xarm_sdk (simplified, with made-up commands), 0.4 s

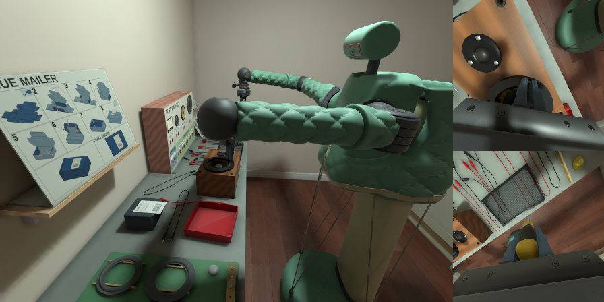R 590 -532 1138, 0 1 -100, -33 -94 -1, 29. L 619 -81 959, 0 0 -100, -74 67 0, 7. Base. Camera 495 952 1443, 13 -91 -40, -99 -14 1
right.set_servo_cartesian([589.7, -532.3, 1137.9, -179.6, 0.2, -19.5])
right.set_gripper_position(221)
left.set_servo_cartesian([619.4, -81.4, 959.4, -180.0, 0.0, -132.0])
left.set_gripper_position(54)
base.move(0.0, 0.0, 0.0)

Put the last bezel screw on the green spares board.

right.set_servo_cartesian([589.7, -532.2, 1138.1, -179.6, 0.2, -19.5])
right.set_gripper_position(147)
left.set_servo_cartesian([619.1, -80.6, 961.9, -179.9, 0.0, -132.0])
left.set_gripper_position(4)
